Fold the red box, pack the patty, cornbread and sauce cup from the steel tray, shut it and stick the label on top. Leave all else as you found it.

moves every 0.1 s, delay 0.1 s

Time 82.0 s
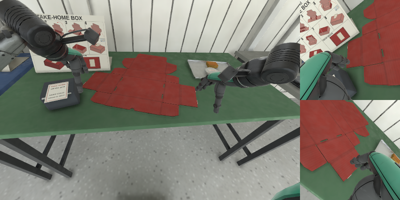C546 R561577331500600501477499597096t515488623i521606624m504606625r487607622l472604602e622505246 L444570340500600500524500403096t515512623i521394624m504394625r487393622l472396602e401561258 E486532

hold
R500497500 L500496500
R500490499e505501499 L500490499e506497499
R500482499501500500500e509499499 L500481499501500500500e510492497
R501475499e510495500 L501474498e511484495
R501472498e508493500 L501472498e511480496
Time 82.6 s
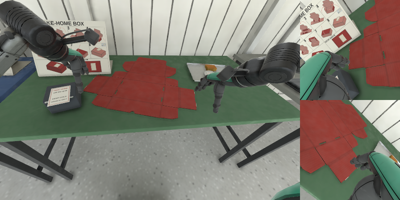C544 R561577334500600502476498597096t515488623i521606624m504606625r487607622l472604602e624510249 L443570343500600501524501403096t515512623i521394624m504394625r487393622l472396602e403564260 E486532

R500473499e507493501 L500474499e510480497
R499478500500500500500e506494501 L500478500e509481496
R500480501e505494502 L500480501e508481495
R500479500e505493502 L500479501e507480495
R500479500e504494502 L500480500e507480495
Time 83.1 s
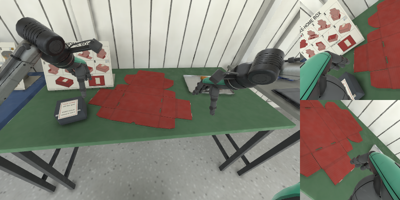C541 R559579340500600502476499597096t515488623i521606624m504606625r487607622l472604602e625521256 L441571349500600501525501403096t515512623i521394624m504394625r487393622l472396602e406568265 E486532

R500479500e504495502 L500480499e507481496
R500480500e503496502 L500480500e507481496
R500481500e503496502 L500482501e507482496
R500482501e502497502 L500482500e508482496
R500483500e502498503 L500483500e509483496
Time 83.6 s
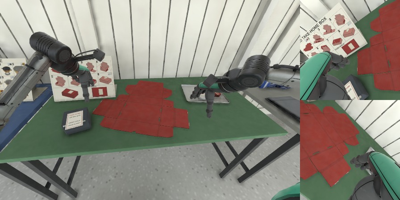C538 R557581346500600501476499597096t515488623i521606624m504606625r487607622l472604602e626531263 L440574354500600501525501403096t515512623i521394624m504394625r487393622l472396602e409571268 E486532

R500486500e501498502 L499486500e509484495
R500492500499500500500e500499502 L500494500499500500500e509493497
Le506500499
R499502500 L500502501
hold
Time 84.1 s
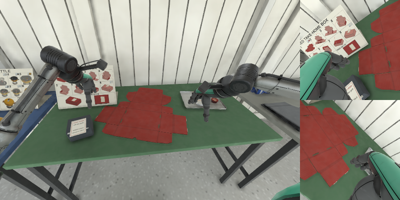C536 R557586348500600500476500597096t515488623i521606624m504606625r487607622l472604602e625538266 L439578357500600500525500403096t515512623i521394624m504394625r487393622l472396602e411574269 E486532

hold
hold
B501500498
B506502492
B513504484
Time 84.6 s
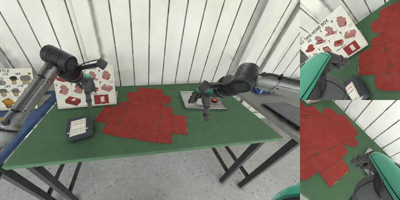C536 R556585349500600501476499597096t515488623i521606624m504606625r487607622l472604602e625538267 L439577357500600500525500403096t515512623i521394624m504394625r487393622l472396602e411574270 E486532

B520506475
B526507468
B531508461
B535509455
B538510450
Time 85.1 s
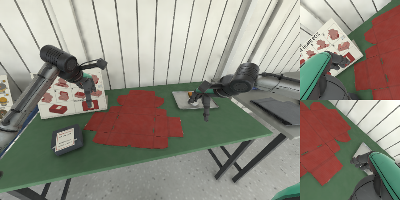C536 R556585348500600501476500597096t515488623i521606624m504606625r487607622l472604602e625538266 L439578357500600500525500403096t515512623i521394624m504394625r487393622l472396602e412574269 E486532

B541511448
B541511448
B541511449
B539510451
B536509455
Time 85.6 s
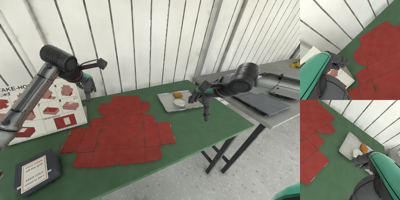C537 R557585348500600500476500597096t515488623i521606624m504606625r487607622l472604602e626538266 L439578357500600500525500403096t515512623i521394624m504394625r487393622l472396602e412574269 E486532

B530508460
B525507467
B520506475
B513504484
B506502492
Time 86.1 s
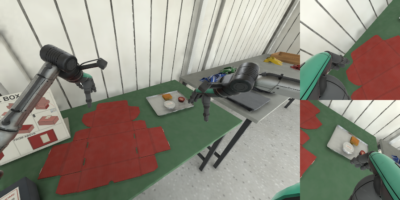C537 R556585348500600500476500597096t515488623i521606624m504606625r487607622l472604602e625538266 L439578357500600500525500403096t515512623i521394624m504394625r487393622l472396602e412574268 E486532

hold
hold
hold
hold
hold
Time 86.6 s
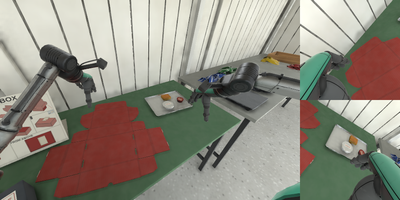C536 R556585348500600501476500597096t515488623i521606624m504606625r487607622l472604602e625538266 L439578357500600500525500403096t515512623i521394624m504394625r487393622l472396602e411574269 E486532

E501506
E505526
E510548
E512559
E510548
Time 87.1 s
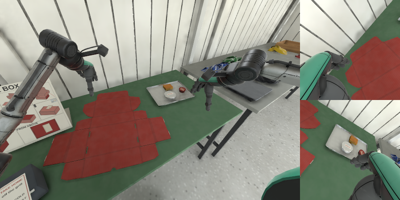C545 R560582347500600500479500598096t515488623i521606624m504606625r487607622l472604602e626535264 L443575360500600500522500402096t515512623i521394624m504394625r487393622l472396602e413571273 E487540

hold
hold
hold
hold
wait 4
Li501500500r500516501l500505503
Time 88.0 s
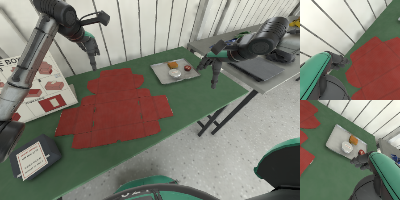C551 R562580347500600500481500598096t515488623i521606624m504606625r487607622l472604602e627533262 L446573362500600500520500402096t515512623i521394624m504394625r487393622l472396602e414569275 E489546

Li502500500m501500500r500544493l502529507
Li502500500m502500500r502562465l506558492
Lr503548448l507559463
Lr502520457l504533454
Lr501504480l501508466
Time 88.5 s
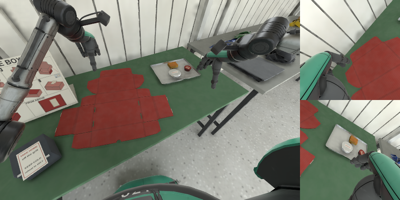C551 R562580347500600500481500598096t515488623i521606624m504606625r487607622l472604602e627533262 L446573362500600500520500402096t515512623i523394624m506394625r490460574l479462574e414569275 E489546

Lr500501496l500500489
Lr500501496l501500495
hold
Ri501500500m501500500r500484501l500495502 Lr500499497l501500498
Ri502500500r500456492l502471507 Ll500499499
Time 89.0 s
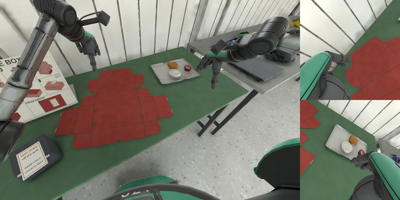C551 R562580347500600500481500598096t515488623i521606624m504606625r487603622l472603603e627533262 L446573362500600500520500402096t515512623i523394624m506394625r490460567l479461560e414569275 E489546

Rm502500500r502438465l506442491
Ri502500500r503452448l507441463
Rr502478457l505467455
Rl501493466
Rr500500495l500500489
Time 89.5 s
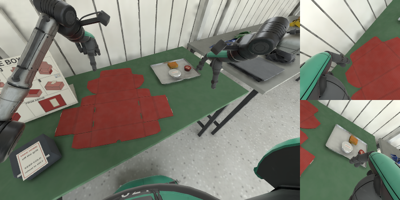C551 R562580347500600500481500598096t515488623i524605624m506606625r490540570l478539565e627533262 L446573362500600500520500402096t515512623i523394624m506394625r490460567l479461559e414569275 E489546

R500500500t500501501i500498501m500498500r500501496l500500495 Lt500498501i501501501m500502500
R496505502502495501500t500504501i500497501 L494506495501504500500
R491513504504489502500t500501500i500496501m500499500 L487514488503510501500t500499500i500504501
R487518505506484503500t500504501i500499500 L479521482504515501500t500496501i500501500
R485519506507482504500t500504501i500499500m500498500 L475524479505518501500t500491502i500501500m500503500r500500498l500500499
